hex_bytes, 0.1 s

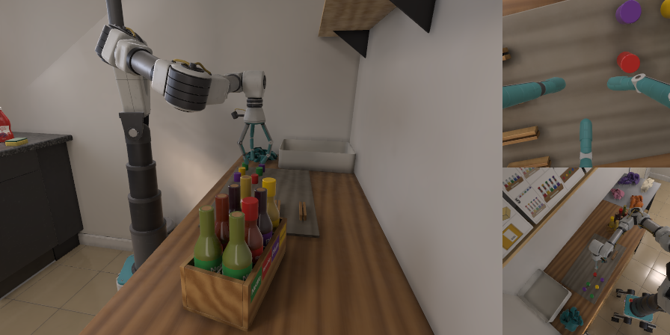R 14 294 1018, 0 100 0, 78 0 63, 56, tips 0 -34 200, 30 17 200, -30 17 200. Base. Camera 427, 0 30 95, 100 -1 0

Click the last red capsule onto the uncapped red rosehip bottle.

8A6899884800800800AE5800800800800800800800800800800800800
